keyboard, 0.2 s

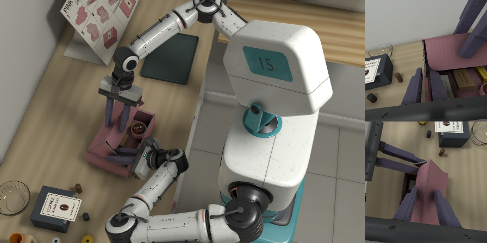R -191 1402 857, -18 92 -34, -93 -5 37, 42. L -202 1457 776, -83 45 32, 35 -1 94, 18. Base. Camera 2399, 2 85 53, 100 -2 0

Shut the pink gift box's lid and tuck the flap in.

R> x1 L> s1
